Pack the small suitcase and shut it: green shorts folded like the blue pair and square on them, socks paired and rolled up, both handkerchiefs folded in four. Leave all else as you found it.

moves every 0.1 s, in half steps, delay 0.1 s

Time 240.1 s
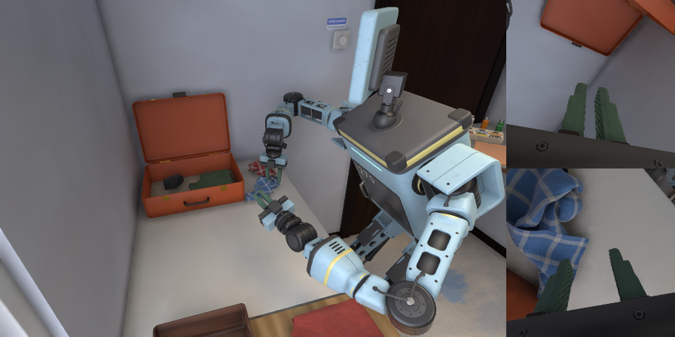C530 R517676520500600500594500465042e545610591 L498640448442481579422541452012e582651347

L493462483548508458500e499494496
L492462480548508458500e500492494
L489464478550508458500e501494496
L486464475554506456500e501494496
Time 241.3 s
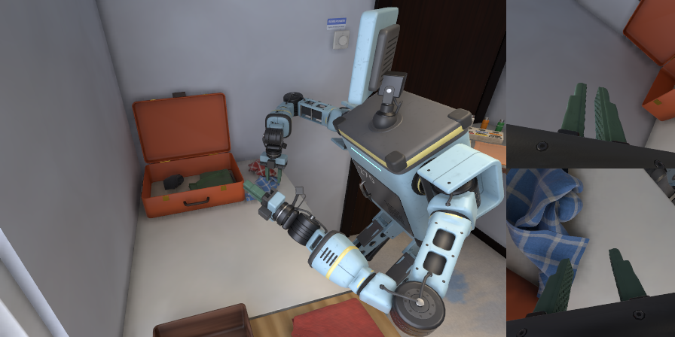C530 R517676520499600500594500465042e545610591 L489621431423467555506581558012e582647344

L482496468563508452500
L482502470565508451500
L483508472564506449500
L486510473562506450500
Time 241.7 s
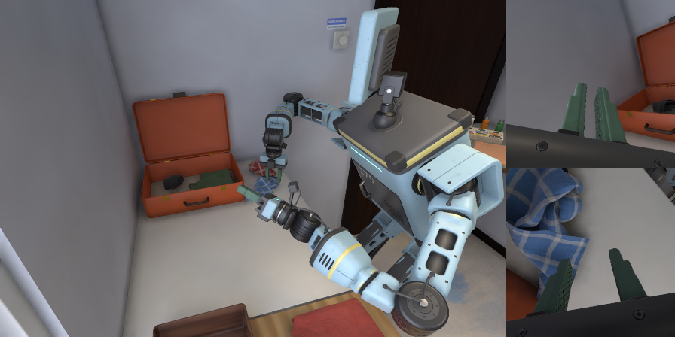C530 R517676520500600500594500465042e545610591 L485621424415474545534538586012e583645343

L487516477562506450500
L490522480564504449500
L493524483562502450500
L497528482560500450500
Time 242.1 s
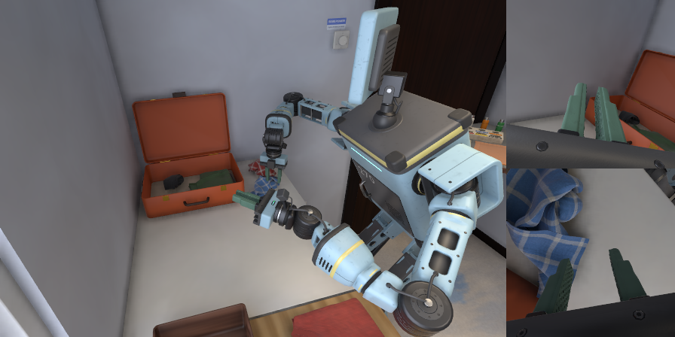C530 R517676520500600500594500465042e545610591 L482624419409488539541481589012e583644342

L499530484560498448500
L502534485557496447500
L505536488557496447500
L509538489553494448500
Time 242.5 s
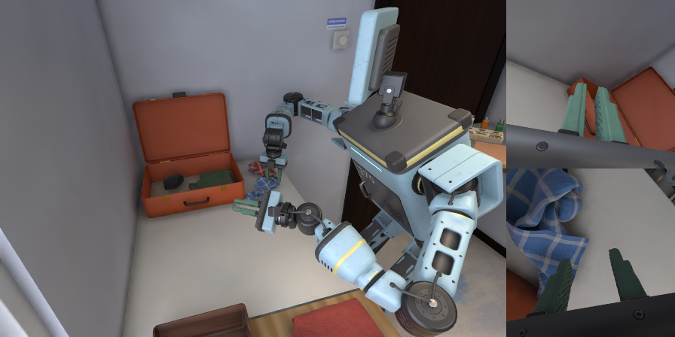C530 R517676520499600500594500465042e545610591 L482631416407508536522432570012e584643341

L514540492553492446500
L519538494549490447500
L522538495544490447500
L527538498542490447500
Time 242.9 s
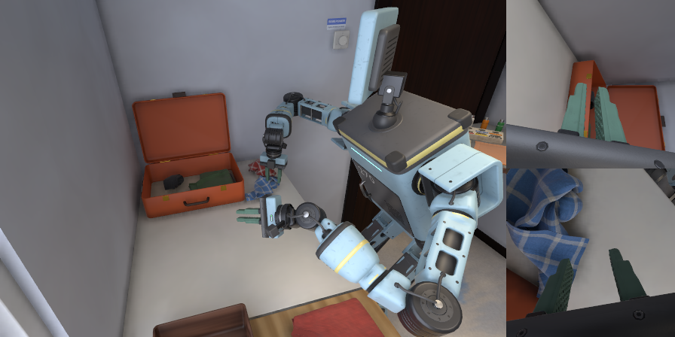C530 R517676520499600500594500465042e545610591 L485639414412530538485409539012e585641339

L532536501541490448500
L537534503539490448500
L539528505535490452500e504488493
L542524508532492453500e504486493
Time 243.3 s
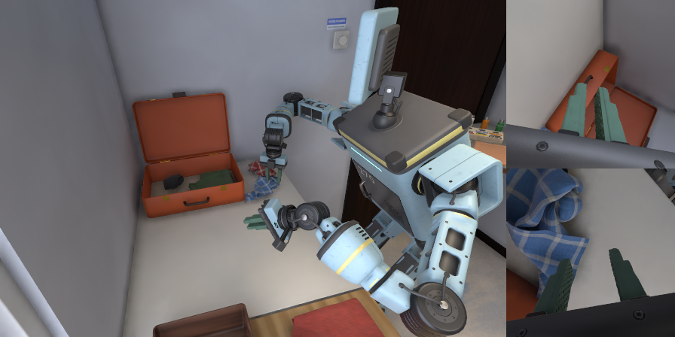C530 R517676520500600500594500465042e545610591 L492647414425550543449415509012e586640338

L545520509530492453500e503490495
L545516509528494454500e503492495
L545512511525494457500
L543506512521494460500
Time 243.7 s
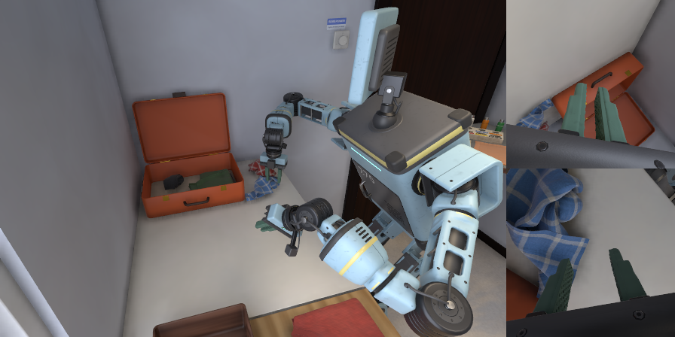C530 R517677520500600500594500465042e545610591 L502651416442563552422438489012e587638337

L545504511520496463500
L543502510518496463500
L541500511515498466500
L539498511514498471500
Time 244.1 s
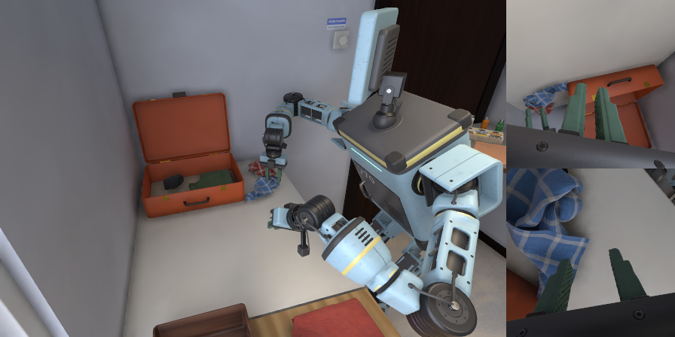C530 R517676520499600500594500465042e545610591 L511651418459570559409464479012e587638336

L536498510513498473500
L533496507511500474500e503492495
L529494506509500476500
L526494504507500481500
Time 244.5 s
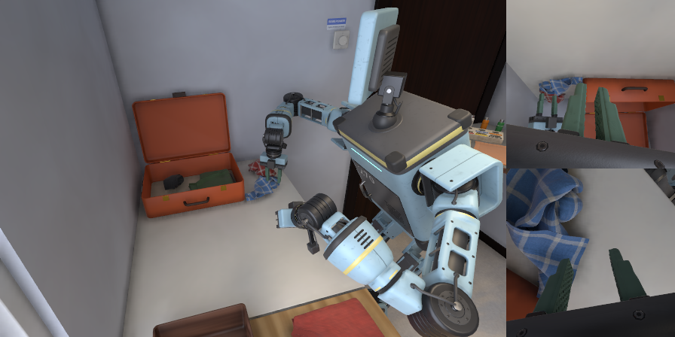C530 R517676520500600500594500465042e545610591 L519650420472571565404485476012e588637336

L525494505505500484500
L518496503504500486500
L513496502505500490500
L509496503504500493500
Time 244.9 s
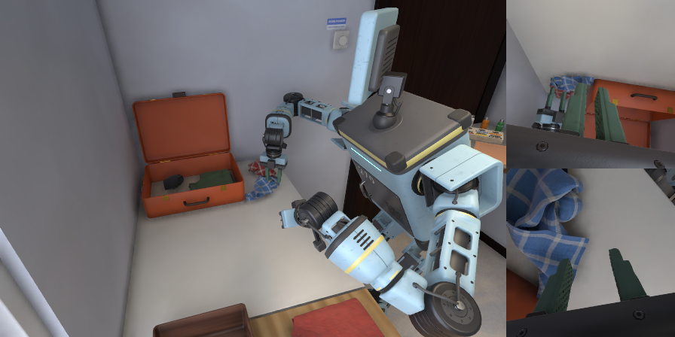C530 R517676520499600500594500465042e545610591 L524649421480571568403497475012e588637335

L506498500
L502500501
hold
hold
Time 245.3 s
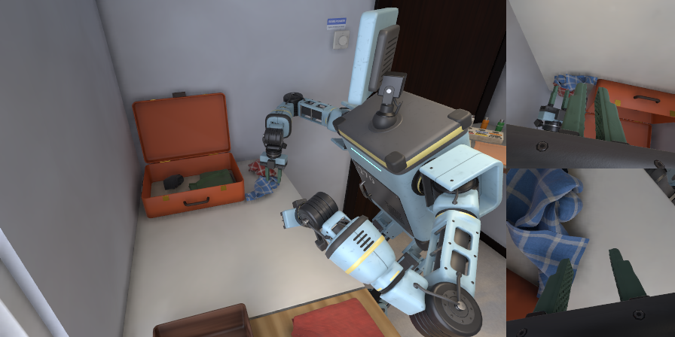C530 R517676520499600500594500465042e545610591 L525649421482571568403500475012e588637335

hold
R500512500500496500500
R500526500500494500500
R500540500502492499500
R498546501500488500500
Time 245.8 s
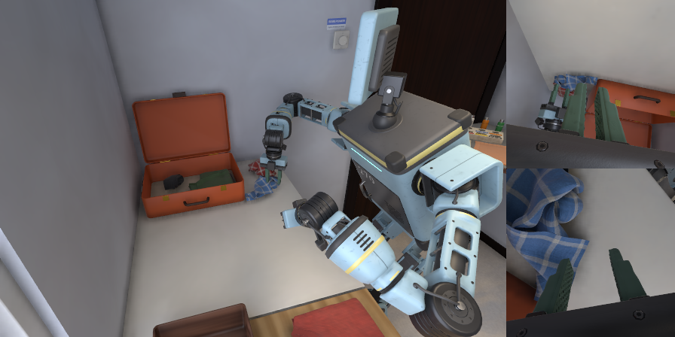C530 R517680520500600500595500468042e544612591 L525649421482571568403500475012e588637335

R500550500500490500500e491508492
R500548500500494500500
R498538501
R498528501
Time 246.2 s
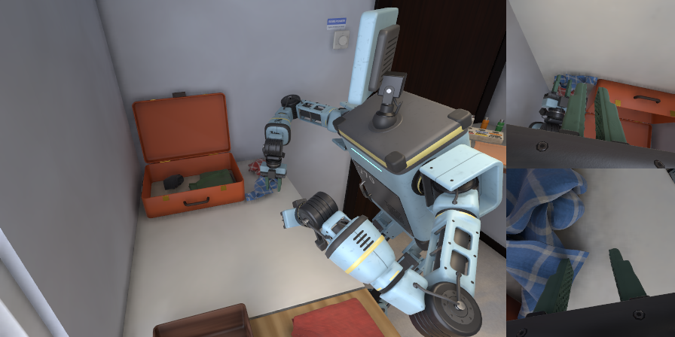C530 R517690520500600500596500474042e542614589 L525649421482571568403500475012e588636335

R500516500
hold
hold
hold
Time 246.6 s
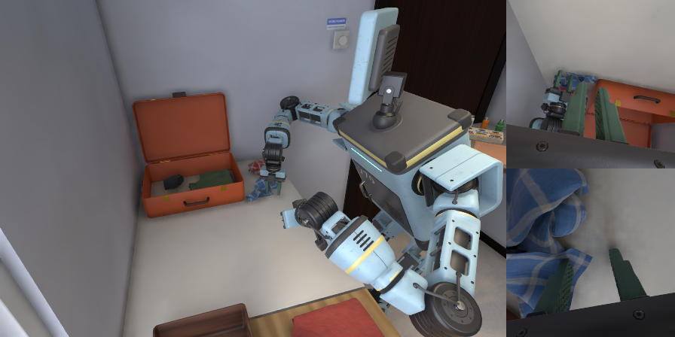C530 R517693520500600500596500474042e542615589 L525649421482571568403500475012e588636335

hold
R498502501
R498506501
R500508500
R500508500
hold
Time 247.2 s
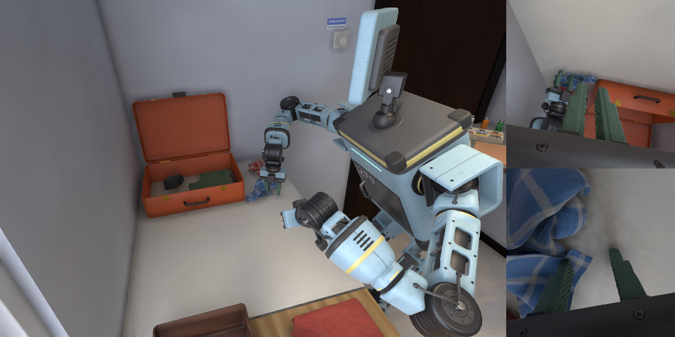C530 R516694520499600500596501474042e542615589 L525649421482571568403500475012e588636335

hold
hold
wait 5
R490504503499500498460
R481504506499500498460
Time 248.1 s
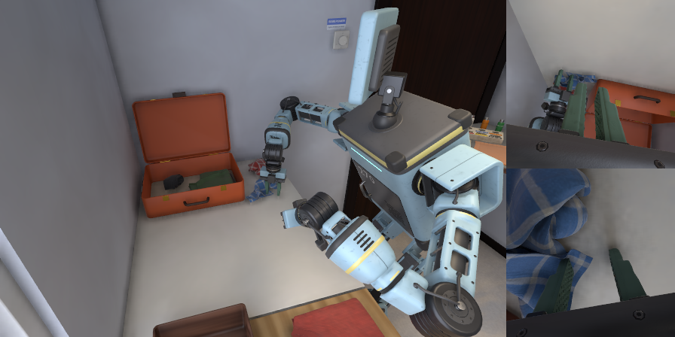C530 R516694520499600500596501474041e542615589 L525649421482571568403500475012e588637335

R479504506499500498465
R487504504
R494504502
hold
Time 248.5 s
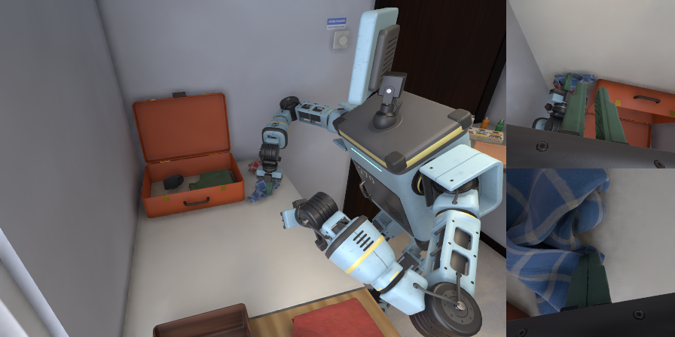C530 R512694521499600500596501473000e541615589 L525649421482571568403500475012e588636335

hold
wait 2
R501494502
R502482501
R506470498
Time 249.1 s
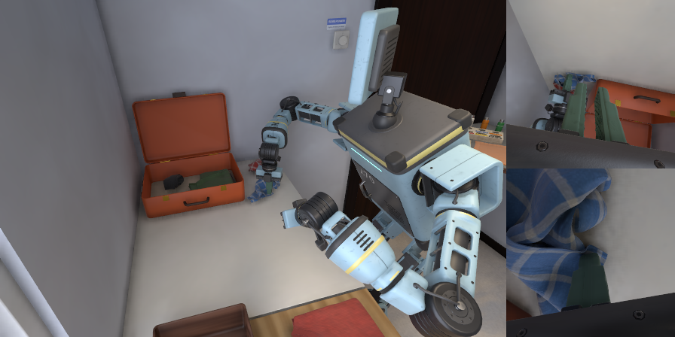C530 R512692521500600500596500474000e542615589 L525649421482571568403500475012e588637335

R508464498
R506466498
R504476499
R502488499
